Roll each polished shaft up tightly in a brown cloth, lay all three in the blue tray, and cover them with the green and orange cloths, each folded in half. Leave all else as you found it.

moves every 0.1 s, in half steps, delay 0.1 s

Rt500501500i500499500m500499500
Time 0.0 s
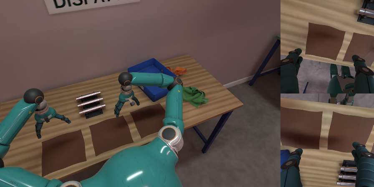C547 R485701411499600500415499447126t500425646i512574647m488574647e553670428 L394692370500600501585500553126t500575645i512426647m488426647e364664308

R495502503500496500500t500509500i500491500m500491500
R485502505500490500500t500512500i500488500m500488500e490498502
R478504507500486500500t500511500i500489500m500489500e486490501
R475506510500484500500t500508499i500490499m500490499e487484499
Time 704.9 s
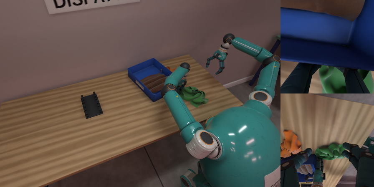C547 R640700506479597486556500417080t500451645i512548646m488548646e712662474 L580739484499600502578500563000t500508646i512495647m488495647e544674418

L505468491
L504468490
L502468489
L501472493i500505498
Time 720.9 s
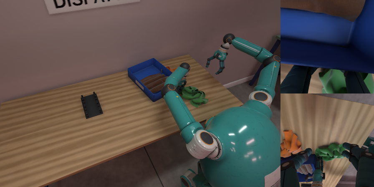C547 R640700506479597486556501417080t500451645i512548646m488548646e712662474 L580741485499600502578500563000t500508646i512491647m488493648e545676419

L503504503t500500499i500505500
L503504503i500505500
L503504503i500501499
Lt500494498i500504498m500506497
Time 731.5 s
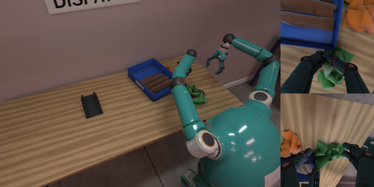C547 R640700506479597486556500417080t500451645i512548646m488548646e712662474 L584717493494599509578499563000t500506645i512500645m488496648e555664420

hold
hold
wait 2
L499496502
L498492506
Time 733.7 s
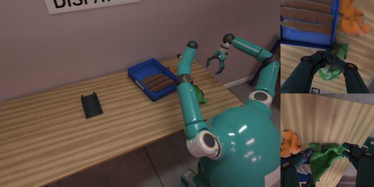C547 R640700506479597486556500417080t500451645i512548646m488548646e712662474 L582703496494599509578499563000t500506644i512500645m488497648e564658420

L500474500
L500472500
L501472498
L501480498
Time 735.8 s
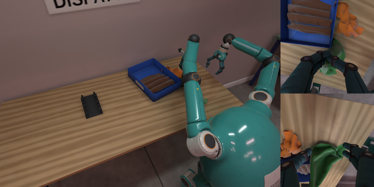C547 R640700506479597486556500417080t500451645i512548646m488548646e712662474 L582692496493599510578499563000t500506645i512500645m488496649e572654419

L505476486503490500500
L508478485503488500500t500487493
L509474484506486500500
L509466481506486500500
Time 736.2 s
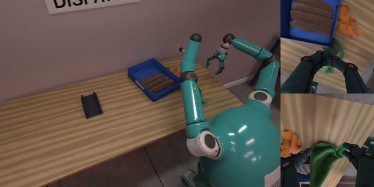C547 R640700506479597486556500417080t500451645i512548646m488548646e712662474 L584688494492599513572497570000t500505644i512500645m488501646e565650417

L509472478504484498500
L510482480503482500500
L509478481506480500500
L510472480506480500500t500493497i500504498m500503497
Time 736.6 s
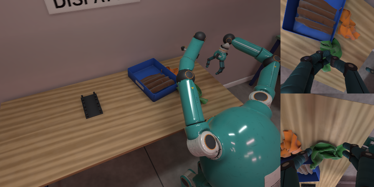C547 R640700506479597486556500417080t500451645i512548646m488548646e712662474 L586682489490598516562493578000t500505644i512500645m488501646e560645415

L509472478506478500500
L510470477506478500500m500503497
L511472478506478500500t500495498i500503499m500502498
L509472478508476499500t500501500i500499501m500498500
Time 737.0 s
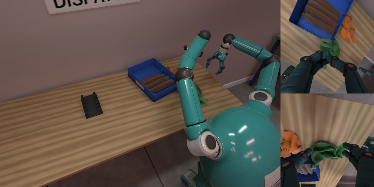C547 R640700506479597486556500417080t500451645i512548646m488548646e712662474 L588676484488597519548489587000t500504644i512499645m488499646e558640412

L509470478511476499500e489470479
L507470477511476499500i500499500e489470477
L506472476511476499500
L504472474513474498500
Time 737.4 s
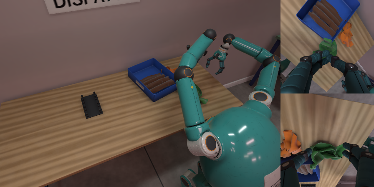C547 R640700505479597486556500417080t500451645i512548646m488548646e712662474 L589669480484596525531481593000t500506644i512498646m488498646e555634407

L503474473513476498500
L501472472514476496500
L498474472514476496500
L497476473514476499500
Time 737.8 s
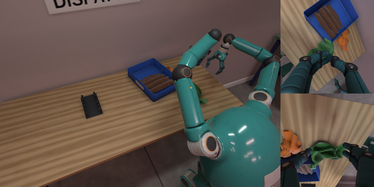C547 R640700505479597486556501417080t500451645i512548646m488548646e712662474 L589664474481593532513470594000t500506644i512497645m488498646e551629402

L496474475514474499500
L496476475513476498500
L494476476513476498500
L493476478513476498500
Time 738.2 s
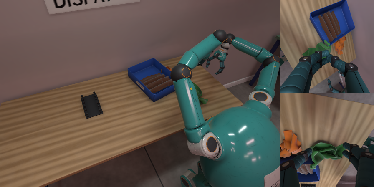C547 R640700506479597486556500417080t500451645i512548646m488548646e712662474 L588659469477590537498461592000t500506644i512497645m488498646e549625398

L493476481513478498500
L492476482514480496500
L490476484514480496500
L490476484515482498500
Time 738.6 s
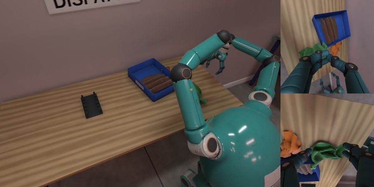C547 R640700506479597486556500417080t500451645i512548646m488548646e712662474 L586653465472586543480451585000t500506644i512497645m488498646e547621392

L490478484515482498500
L489478485514484496500
L489480488512484495500
L489482488511486496500
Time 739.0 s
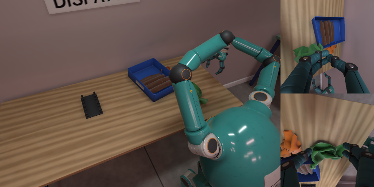C547 R640700505479597486556501417080t500451645i512548646m488548646e712662474 L584649462469582548470444577000t500506644i512497645m488498646e545618389

L491484489511488496500
L491484489510488498500
L491486492510488498500
L492488493508490499500
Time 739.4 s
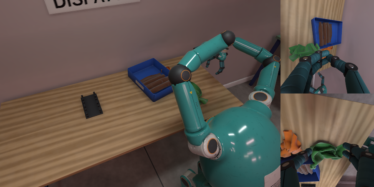C547 R640700505479597486556501417080t500451645i512548646m488548646e712662474 L582645459466578552461438568000t500506644i512497645m488498646e544616385

L492490493507492498500
L494492495504494498500
L496496499503496500500
hold
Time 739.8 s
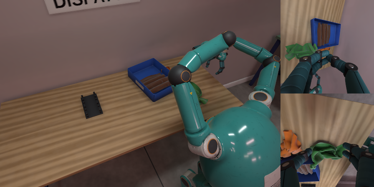C547 R640700505479597486556501417080t500451645i512548646m488548646e712662474 L581643459464576553457436563000t500506644i512497645m488498646e543615383

L500500500
hold
Rt500502500i500495500m500496500
R498502496501498498500t500510500i500488500m500488500 L501506498498500499500t500505500i500495501m500495500
R498504490t500510500i500488500m500488500 L503514497497500497500t500513501i500487501m500486501
R495506485501496498500t500509500i500488500m500488500 L502520494495500496500t500517501i500481501m500481501
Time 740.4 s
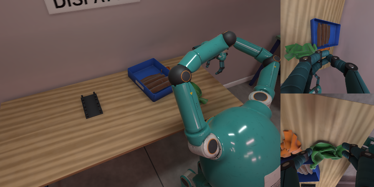C547 R639700505480597487557501418068t500456645i512541646m488542647e712662474 L581644458464577553457436564000t500508644i512496646m488496646e543616383

R495508482501494498500t500511500i500488500m500488500 L504522493495500496500t500514501m500484501
R494510479503494497500t500511500i500488500m500488500 L505526491493500496500
R496510478503494497500t500512500i500490500m500489500 L505530491493500496500t500503500
R494512476503494497500t500505500i500495500m500495500e504492495 L508534491491500495500
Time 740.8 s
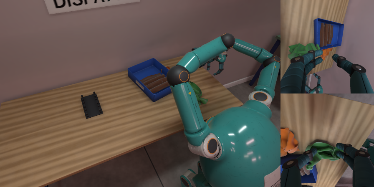C547 R638702501482598488560501420042t500468645i512527647m488528647e713662473 L582649457466580549455440566027t500523645i512479646m488478647e541617384

R491514474503492497500t500505500i500497500m500497500 L506536490492500493500
R490514472503492497500i500498500m500498500 L506540490492500493500
R491518471504492495500t500509497i500493498m500493498 L506544490490500494500
R491516471505490497500t500502500i500498500m500498500 L509544489488500492500
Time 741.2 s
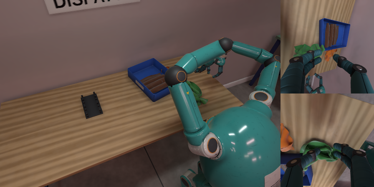C547 R637705496485598489564501423033t500474645i512524646m488524647e713661473 L583656455469584545453445569028t500524645i512478647m488478647e540619386

R491518468504490495500i500501500m500501500 L509546489488500492500
R491520468504490495500i500503501m500503501 L506546490490500494500e491512508
R488522468504490495500 L506548490488500492500e491514508
R488522468504490495500 L506550490488500492500
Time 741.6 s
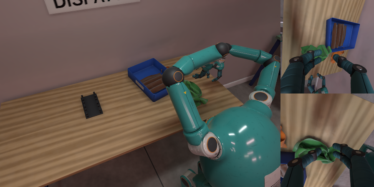C547 R635709489489599492569502428029t500476645i512522646m488522646e712662473 L585667452474589538450454573028t500524645i512478647m488478647e538622388

R488522468505490497500 L508552491488500492500
R488522471505490497500 L507550492489500491500
R490524469504488495500 L507552492488500492500
R488524468504488495500 L505552491488500492500
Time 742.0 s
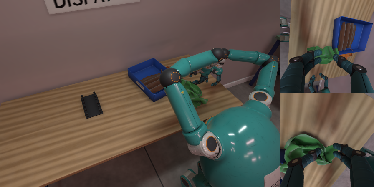C547 R632714482493600495575502434030t500476645i512523646m488523647e709663476 L587679450480593529447464577028t500524645i512478647m488478647e535628392

R487524470504490495500 L507552492487500491500
R487526470503490497500 L505550494487500491500
R485526468503490497500 L507550495488500492500
R487526470503490497500 L508548497489500491500
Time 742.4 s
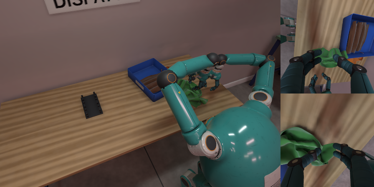C547 R629720475496600498580502441030t500476645i512523646m488523647e705665478 L588690448486597520445475580028t500524645i512478647m488478647e533633396

R488526471501490498500 L508548497489500491500
R488526474501492498500e481506510 L508548497488502492500
R489526479501492496500e479502511 L510544498490502494500
R492524485503492497500e482506511 L508542499490500494500
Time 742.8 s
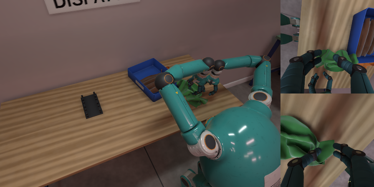C547 R627725470498600499584501445030t500476645i512523646m488523647e702667480 L590700447491599513445484582028t500524645i512478647m488478647e532638399

R494526489501492498500 L507540501490498494500
R497524495 L507536501492500493500
R498522499 L507532501492500493500e499516510
R500522500 L506530500494500495500
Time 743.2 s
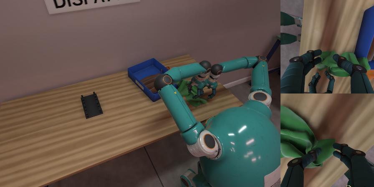C547 R625731468500600500586500450030t500476645i512523646m488523647e699669482 L592709447496600505444493583028t500524645i512478647m488478647e531644403

R500520500 L506526500494500495500
R500518500 L506522500494500498500
R499514502 L504516501496500499500
R500508500 L502510501498500499500
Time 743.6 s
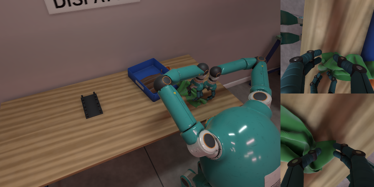C547 R625735468500600500586500450030t500476645i512523646m488523647e699670482 L593714446499600501444499583028t500524645i512478647m488478647e532647404

hold
hold
hold
R500504500
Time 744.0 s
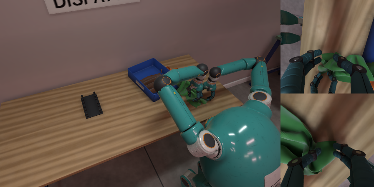C547 R625736468500600500586500450030t500476645i512523646m488523647e698671482 L593715447500600500444500583028t500524645i512478647m488478647e531648405

R498506499
R497510497
R497514497
R500516497
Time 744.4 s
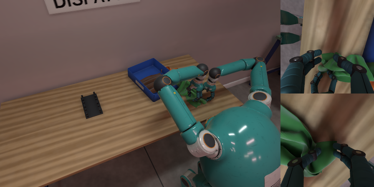C547 R625738467500600500586500450030t500476645i512523646m488523647e698672483 L593715447500600500444500583028t500524645i512478647m488478647e531648405

R500516497
R498512499
R498508499
R498506499
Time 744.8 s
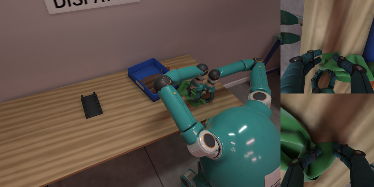C547 R625740467500600500586500450029t500477645i512523646m488523646e697673483 L593715447500600500444500583028t500524645i512478647m488478647e531648405

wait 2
Rt500503500i500496500m500496500
R497506500t500504500
R496506502i500496500m500496500
R496506502t500504500i500496500m500496500
R497506503t500504501i500496501m500496501
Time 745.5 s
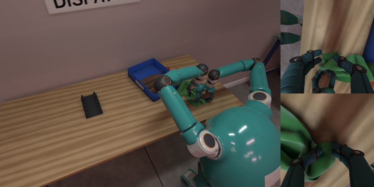C547 R624740467500600500586500450022t500480645i512519646m488519646e697674483 L593715447500600500444500583028t500524645i512478647m488478647e531648405

R497504503
Rt500504500i500496500m500496500
R497506503t500505500i500495500m500495500
Rt500505500i500494500m500495500
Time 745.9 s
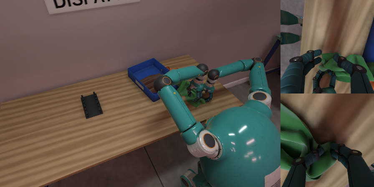C547 R623740467500600500586500450014t500484645i512516647m488515647e696674484 L593715447500600500444500583028t500524645i512478647m488478647e531648405

R497506503t500505500m500495500
R497506503t500505500i500495500m500495500
R497506503t500505500i500495500m500495500
Rt500504500i500495500m500495500
